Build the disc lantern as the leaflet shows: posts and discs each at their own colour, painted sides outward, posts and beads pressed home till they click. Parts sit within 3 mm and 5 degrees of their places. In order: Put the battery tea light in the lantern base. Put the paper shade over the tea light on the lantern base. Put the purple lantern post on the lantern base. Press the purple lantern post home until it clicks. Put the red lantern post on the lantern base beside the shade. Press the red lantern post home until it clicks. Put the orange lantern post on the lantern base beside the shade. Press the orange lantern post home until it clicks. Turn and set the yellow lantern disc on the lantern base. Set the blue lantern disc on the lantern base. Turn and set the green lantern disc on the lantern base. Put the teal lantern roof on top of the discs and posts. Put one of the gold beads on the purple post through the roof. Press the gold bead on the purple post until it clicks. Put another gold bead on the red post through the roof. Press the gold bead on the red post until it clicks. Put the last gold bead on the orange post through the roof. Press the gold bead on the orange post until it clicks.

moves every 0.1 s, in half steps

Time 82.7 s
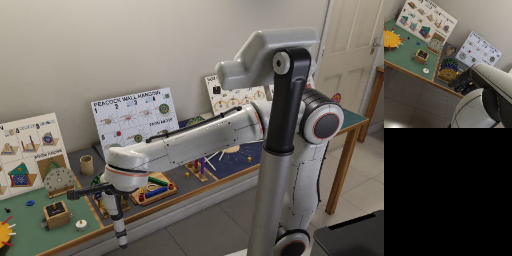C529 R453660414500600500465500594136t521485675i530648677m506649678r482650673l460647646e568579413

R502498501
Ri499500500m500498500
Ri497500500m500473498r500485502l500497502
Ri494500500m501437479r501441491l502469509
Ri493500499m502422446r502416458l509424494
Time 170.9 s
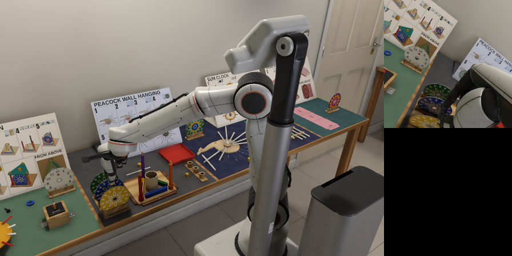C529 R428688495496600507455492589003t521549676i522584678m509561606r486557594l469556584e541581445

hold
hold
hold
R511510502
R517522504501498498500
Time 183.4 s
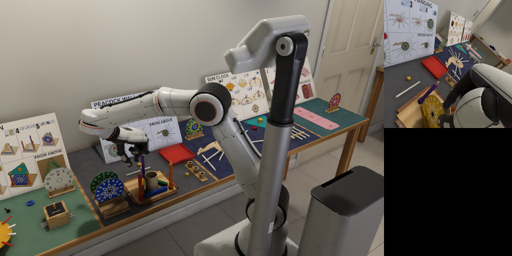C529 R444687522507599508562489577004t521549677i523585678m509562605r486557594l469556584e516592457

R482490483499464502500
R481492482500462500500
R482494480500462500500
R480496479501462503500
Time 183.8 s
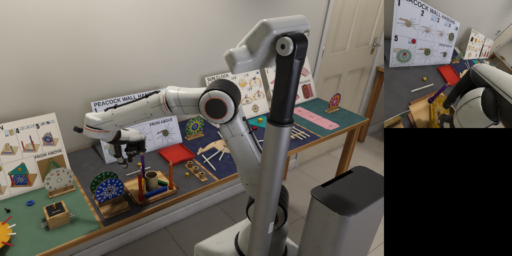C529 R439686518505599509538490592004t521549677i523585678m509562605r486557594l469556584e521589453

R479496481501462503500
R479496481499462502500
R479496478499464502500
R480498479499464502500
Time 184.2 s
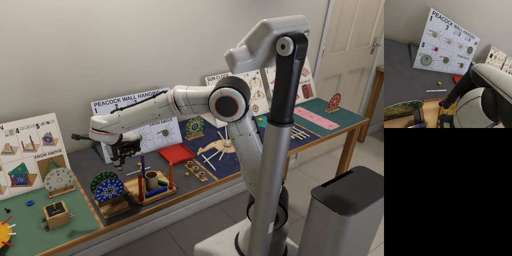C529 R434685514502600510510490599004t521549677i523585678m509562605r486557594l469556584e527586450

R479498481499462502500
R479498481499462502500
R479498481499462502500
R478496483498462503500
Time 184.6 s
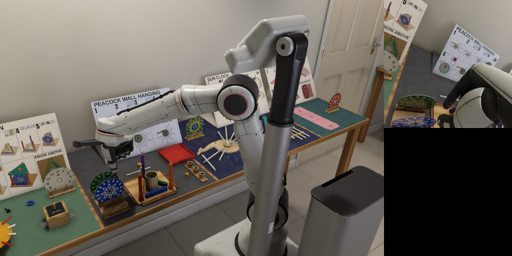C529 R428686510500600509481491598004t521549677i523585678m509562605r486557594l469556584e532584448

R479496481498464503500
R482502483499468502500
R485516487499474502500
R490518493499482502500
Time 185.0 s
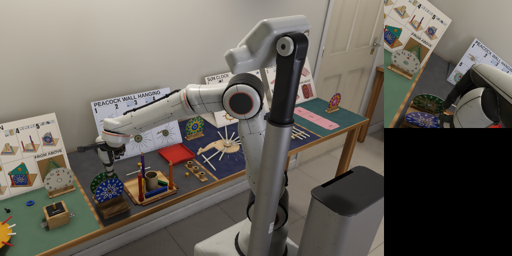C529 R423687506498600508457492590004t521549677i523585678m509562605r486557594l469556584e535583448

hold
hold
R504498501
hold
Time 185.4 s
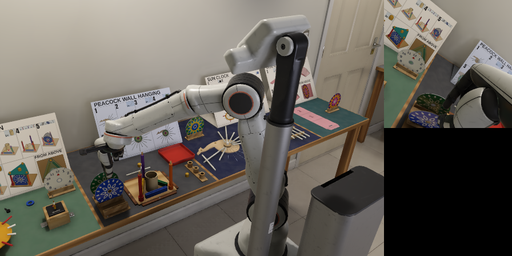C529 R423688505497600508454492589004t521549677i523585678m509562605r486557594l469556584e535583448

R502506504
R500522507499500502500
R499532509
R501530506
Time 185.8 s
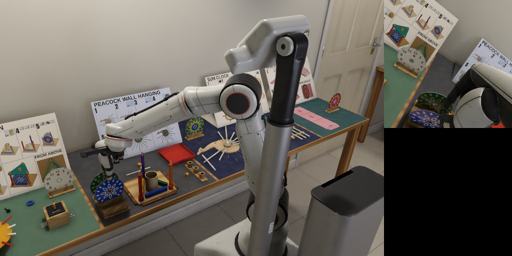C529 R422693507497600507455492589004t521549677i523585678m509562605r486557594l469556584e533583449

R501526503
R502524501
R502524501
R502522501
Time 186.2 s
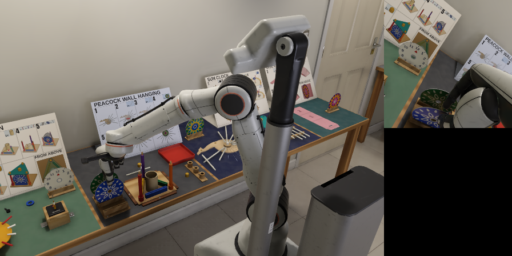C529 R422699507496600507455492589004t521549677i523585678m509562605r486557594l469556584e530584450

R502516501
R502506501
hold
hold
R503498499
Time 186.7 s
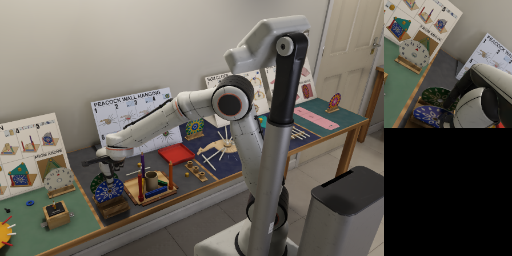C529 R422701507496600507455492589004t521549677i523585678m509562605r486557594l469556584e529585451

Rt500507500i500495500
hold
Rt500507500i500494500
Rt500506500i501494500
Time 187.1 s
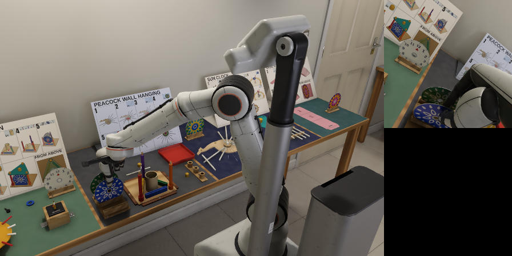C529 R422701507496600507455492589000t521556677i523579679m509562605r486557594l469556584e529585451

Ri501494500
Rt500503499i500496499
Rt501506497i501493497m500500498r500501498l501500498
Rt501511496i501491496m500500495r500500496l501501496
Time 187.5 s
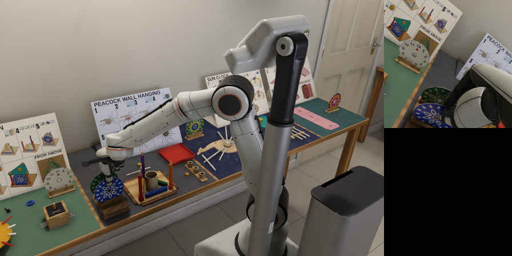C529 R422701507496600507455492589000t521558677i523576678m509562604r486557593l470556583e529585451

Ri502491496r500500496
Rm500500495r500500496l501501496
Rm500500496r500500496l501501497
R503482499i501490497m500500496r500500496l501501497
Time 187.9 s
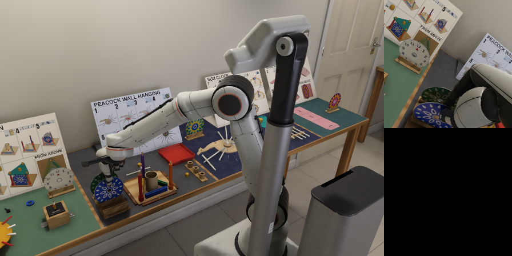C529 R422701507496600507455492589000t521559676i524577678m509562598r486557587l470557579e529585451

R503458499m500500496r500501496l500501497
R502428501m500500496r499501496l500500497
R502406501t501509497m500500496r499501496l500500497
R504394501m500500496r499501496l500501497
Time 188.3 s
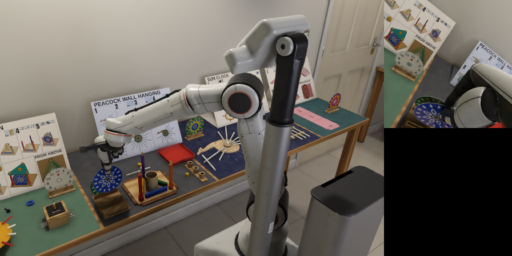C529 R422685507496600507455491589000t521559676i523576678m509563593r486558583l470558575e535583449

R504390501m500501496l500501497
R516394501
R539402507m500501498r500502499l500501499
R566420513
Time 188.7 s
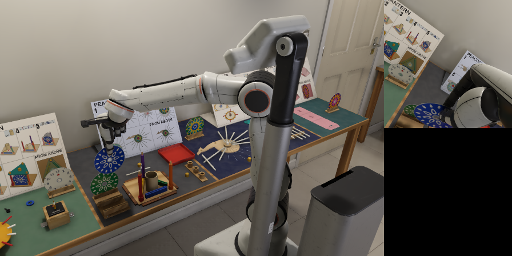C529 R428663508496600507455491589000t521559676i523576678m509564590r486559580l469559572e545580446

R586442515
R600456517r500502499
R603460519
R603460519
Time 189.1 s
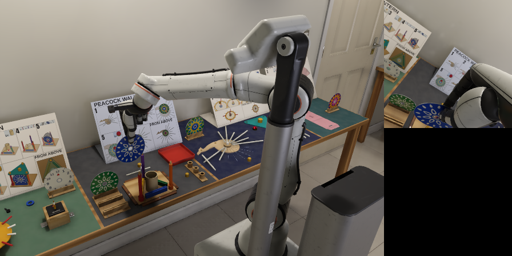C529 R448653512495600507454491589000t521559676i523576678m509564589r486561579l469560572e563578440

R603460519499502497500
R599476519
R590506518
R566546513
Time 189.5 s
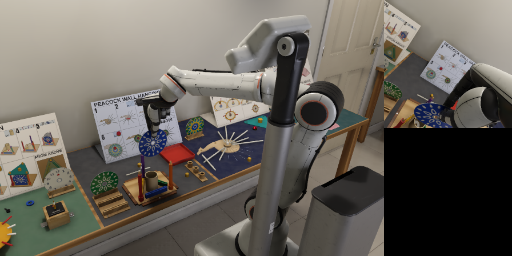C529 R468651516495600507455492589000t521559676i523576678m509564589r486561579l469560572e577581431

R532582507
R506604502501502498500
R500612500
R501610498
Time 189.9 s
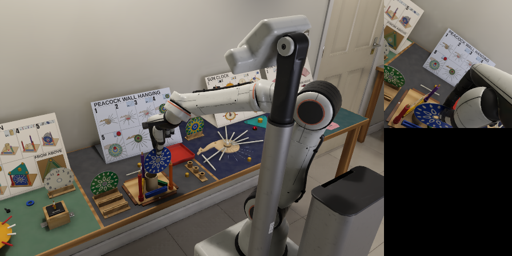C529 R470673517496600507455492589000t521559676i523576678m509564589r486561579l469560572e576580431

R501606498
R498592499
R498572499
R501546498
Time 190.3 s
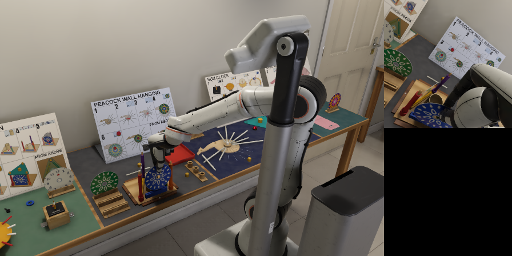C529 R470692516497600507456492589000t521559676i523576678m509564589r486561579l469560572e568579436

hold
hold
R500498500
hold
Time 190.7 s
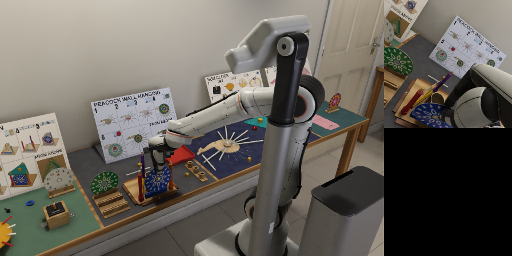C529 R470693516496600507456492589000t521559676i523576678m509564589r486561579l469560572e567579437

hold
hold
hold
R501500503
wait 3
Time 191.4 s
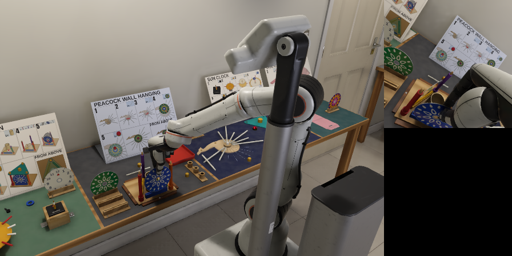C529 R470693517496600507456492589000t521559676i523576678m509564589r486561579l469560572e567579437

R497502508
R492506516
R489508519
R489506517500498500500
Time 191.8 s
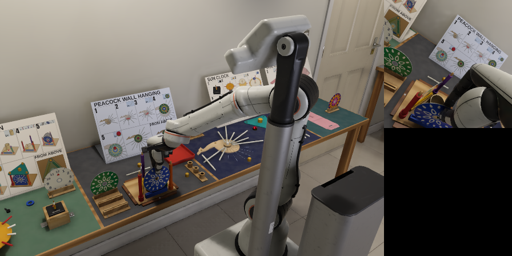C529 R468694519496600507456492589000t521559676i523576678m509564589r486561579l469560572e564579439

R494502508
R501500503
hold
hold
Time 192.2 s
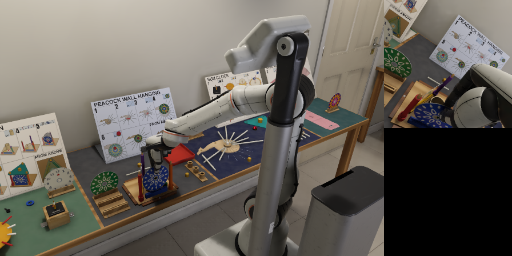C529 R467695521496600507455492589000t521559676i523576678m509564589r486561579l469560572e562578440

R502504497502502501500
R503512495
R502516497502500501500
R501518498
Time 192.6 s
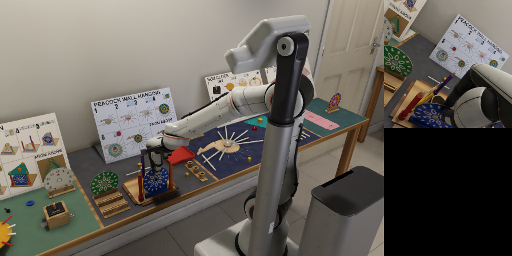C529 R467697520496600508455491589000t521559676i523576678m509564589r486561579l469560572e562578440

R502520501
R502520501
hold
R501502498
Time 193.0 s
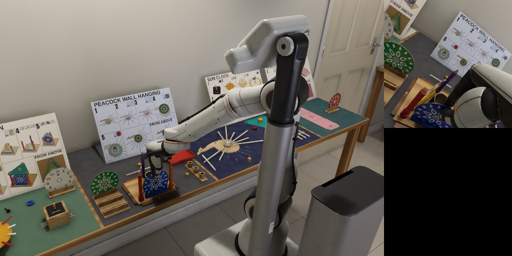C529 R467701520496600508455491589000t521559676i523576678m509564589r486561579l469560572e559578442

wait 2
Rt501507498i501493498
Rt500502499i500498499
R502498501t500499500i500501500
Rt500499500i500501500
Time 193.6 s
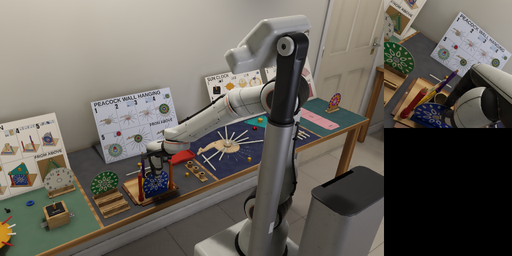C529 R467701520496600508455490589000t521557677i523577678m509564589r486561579l469560572e559578442

Rt500498500i500502500
Rt500498500i499502500
Rt500493500i499506500m500499502r500499502l500499502
Rm500501505r500500505l500500504
Rm500500507r500497508l500498505
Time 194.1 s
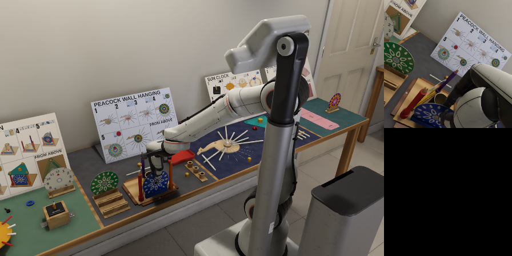C529 R467701520496600508455490589000t521552677i522582678m509564592r486561582l468559574e559578442

Ri500501500m500496508r500498504l501497508
Rm500498509r500496506l501498505
Rr500498507l500500504
Rm499502505l501500502
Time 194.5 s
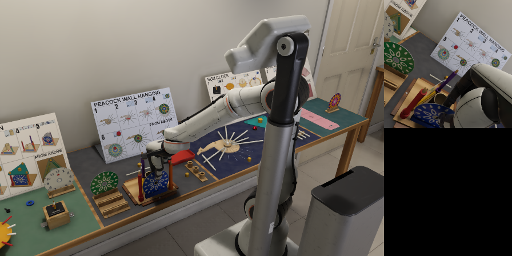C529 R467701520496600508455490589001t521550677i523583678m509562602r486557590l469557581e559578442

Rm499500503r500500503l501500502
Rr500501501
R503494499t500498500i499502500l500499501
R503474499m500500501l500499501
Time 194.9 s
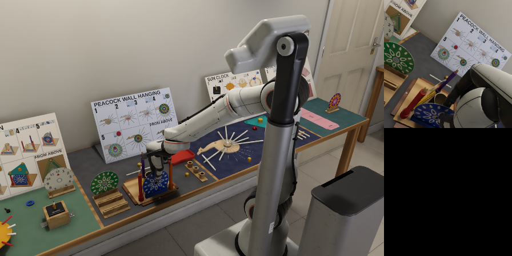C529 R467700520496600508455490589002t521550677i523583678m508562605r486557593l470557583e560578442

R503448499
R502422501i500501500l501499501
R497408501
R476414500
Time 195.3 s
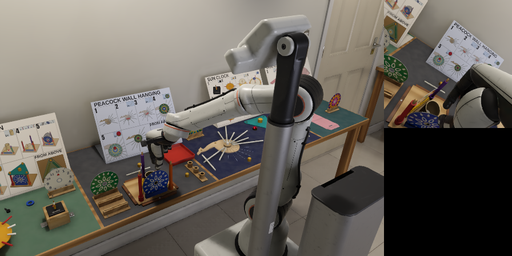C529 R467685520495599509456490589004t521548677i522584678m509562606r486557594l470555585e567579436

R448430498
R422464498
R406494496
R399514496498498499500
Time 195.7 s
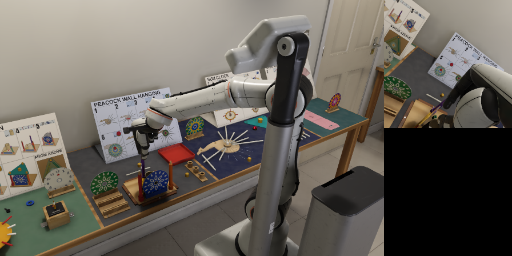C529 R452676519496600508456491589004t521548677i522584678m509562606r486557594l470555585e559578442

R400520497
R402524498
R403524497
R406522496
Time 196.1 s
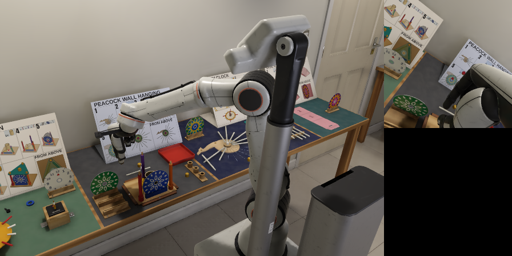C529 R430681519497600507455492589004t521548677i522584678m509562606r486557594l470555585e540581450

R410522497
R437526500
R464526500
R487516501499500504500
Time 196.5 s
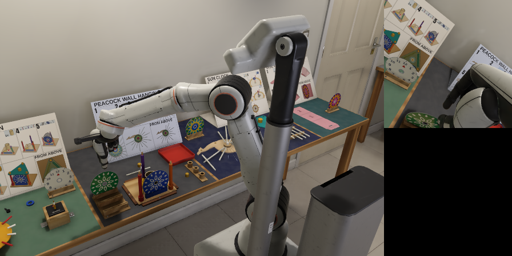C529 R415687518497600507455492589004t521548677i522584678m509562606r486557594l470555585e527586453

hold
R504498501
hold
hold
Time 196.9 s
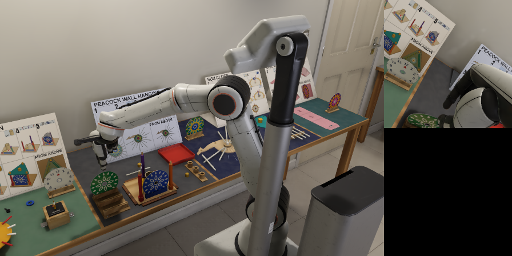C529 R414688518496600507455492589004t521548677i522584678m509562606r486557594l470555585e526586454

hold
R503496499
hold
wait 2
R504514498
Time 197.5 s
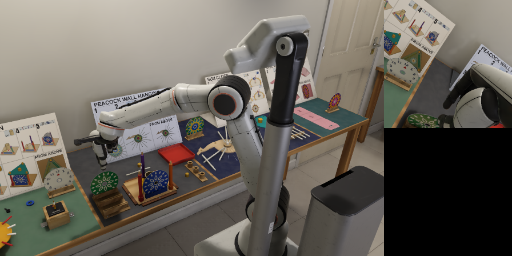C529 R414688518496600507455492589004t521548677i522584678m509562606r486557594l470555585e527586454

R506532499500498500500
R504538501
R503530502
R502526501
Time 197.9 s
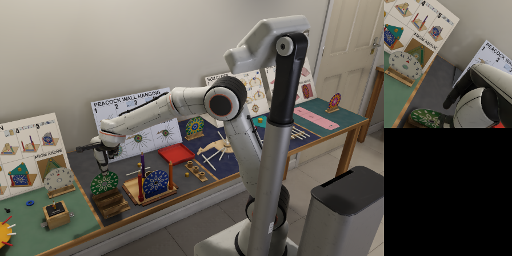C529 R415696518496600507454492588004t521548677i522584678m509562606r486557594l470555585e524587455

R502524501
R502522501
R502520501
R503512499
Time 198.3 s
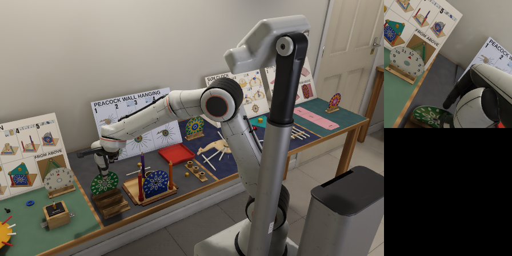C529 R415701519496600507454492588004t521548677i522584678m509562606r486557594l470555585e522589456

hold
hold
Rt500503500i500498500
Rt500505500i500496500
Ri500496500
